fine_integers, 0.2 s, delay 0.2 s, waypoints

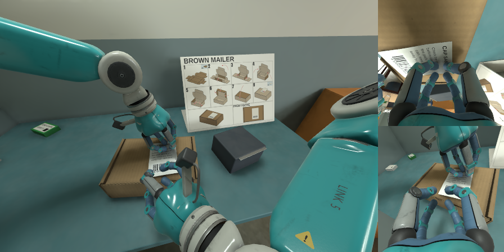R 308 23 890, 81 45 -36, -2 -60 -80, 26, tips 0 -20 123, 20 0 123, 0 20 123, -20 0 123. L 426 2 866, -1 -30 -95, 79 58 -19, 17, tips 0 15 123, 15 0 123, 0 -16 123, -15 0 123. Base. Head -10 38. Camera 160 -15 1136, 78 -14 -62, -17 -98 0
30752,2326,89043,-20190,5464,-10258,2623,0,-1979,12327,1968,0,12343,0,1985,12283,-1980,0,12302,42604,186,86643,13155,26781,-4165,1737,0,1510,12264,1522,0,12301,0,-1567,12317,-1503,0,12296,0,0,0,-1749,6648

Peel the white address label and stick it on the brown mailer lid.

30625,1407,89328,-20200,5471,-10246,2895,0,-2179,12327,2168,0,12343,0,2184,12283,-2180,0,12302,42591,401,86417,13168,26848,-4151,3192,0,2914,12733,2660,0,12683,0,-1531,12335,-1536,0,12310,-16,0,-1,-1614,6627
